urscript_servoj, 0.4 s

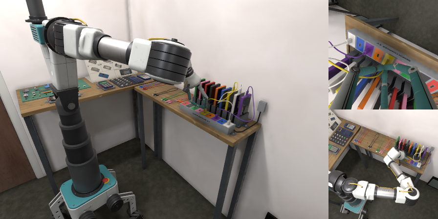R joints 82 78 -102 129 43 -75 -19, 540 -424 927, 43 -27 -86, 20 96 -20, 0, tips 0 -1 200, 4 5 197, -3 6 200. Torso joints 383. Base. Camera -181 -922 1358, 58 66 -47, 75 -66 0
servoj([1.4229, 1.3574, -1.7742, 2.2538, 0.7505, -1.3117, -0.3318])
rq_move(255)
set_thumb([0.000, -0.001, 0.200])
set_index([0.004, 0.005, 0.197])
set_middle([-0.003, 0.006, 0.200])
set_torso([0.383])
set_base([0.000, 0.000, 0.0000])

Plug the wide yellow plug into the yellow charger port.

servoj([1.3992, 1.3515, -1.7863, 2.2433, 0.7265, -1.2939, -0.3164])
rq_move(208)
set_thumb([0.000, 0.021, 0.190])
set_index([-0.016, -0.009, 0.188])
set_middle([0.024, -0.014, 0.185])
